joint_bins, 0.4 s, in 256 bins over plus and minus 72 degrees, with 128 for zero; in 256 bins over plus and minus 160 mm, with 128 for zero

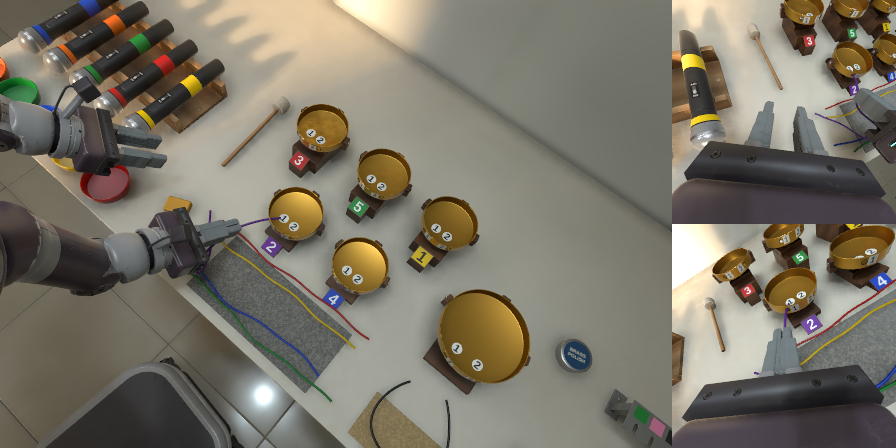R joints -49 77 4 89 -115 55 -1, 514 84 66, 85 -15 -50, -25 -96 -15, 1. L joints 26 31 56 84 124 44 10, 502 265 109, 70 -30 -65, -39 -92 1, 30. Torso joints 786. Camera 401 -199 749, 34 22 -91, 71 -69 10

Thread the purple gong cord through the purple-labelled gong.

130 129 128 127 127 127 127 0 128 128 128 128 128 128 128 81 128
